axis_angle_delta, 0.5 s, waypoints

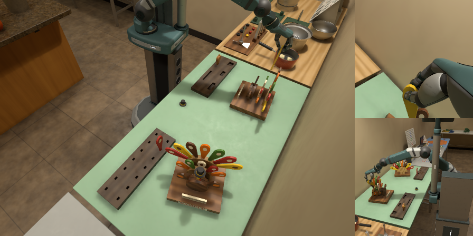R -65 753 277, -8 18 -98, -7 98 19, 2, tips 17 39 124, 20 57 127, 4 56 125. Base. Camera 1018 753 920, -53 -29 -80, -50 87 1

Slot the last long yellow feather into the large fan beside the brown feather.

position: 0.0 0.1 0.0; rotation: -0.88 -0.42 -0.23 0.1; gripper: 0.0; thumb: 0.2 1.7 -0.7; index: 0.0 -1.2 -0.4; middle: 0.1 -0.5 -0.3
base: 1.4 0.0 -0.5
